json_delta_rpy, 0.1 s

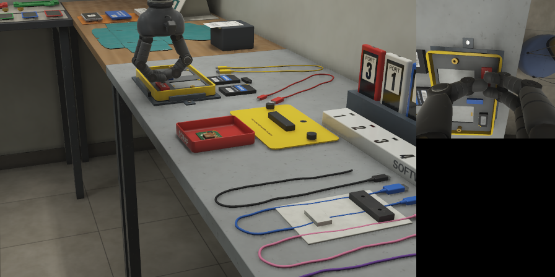R 513 -511 892, -1 0 -100, -71 71 1, 0, tips 0 -8 157, 15 5 159, -15 5 159. Base. Camera -636 -1196 1278, 83 41 -37, 44 -90 -1

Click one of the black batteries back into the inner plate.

{"arm": {"position": {"x": 11.0, "y": -4.5, "z": 7.5}, "rotation": {"roll": 0.0, "pitch": 0.0, "yaw": -6.1}, "grip": 0.27, "thumb": {"thumb_x": 0.0, "thumb_y": -7.8, "thumb_z": 1.0}, "index": {"index_x": 0.0, "index_y": 6.4, "index_z": 0.7}, "middle": {"middle_x": 0.0, "middle_y": 6.4, "middle_z": 0.7}}}
